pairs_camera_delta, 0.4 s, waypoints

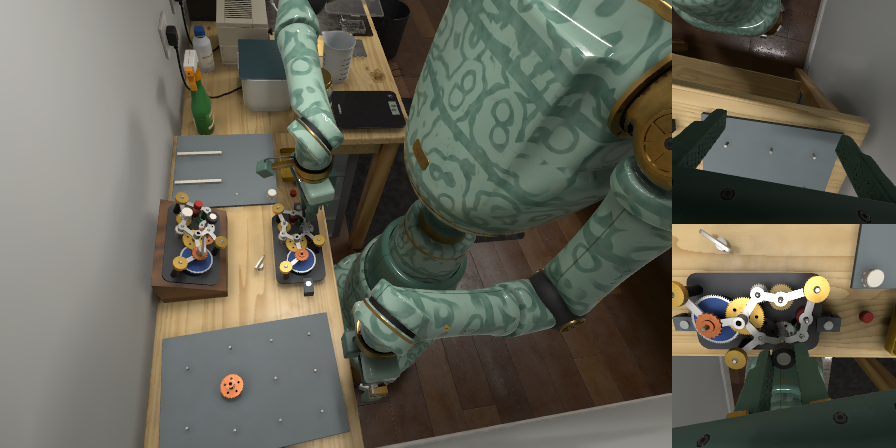R -57 -30 766, -12 55 83, -38 -80 47, 23. L 44 225 626, -12 54 83, 14 84 -53, 110. Base. Camera 731, 12 -54 -84

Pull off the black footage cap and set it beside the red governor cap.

R: position x=-1 y=-43 z=+67 rotation rx=-0.1 ry=-0.4 rz=+0.3 grip=-11 | L: position x=+0 y=+0 z=+0 | base forward=+0 left=+0 turn_left=+0.0
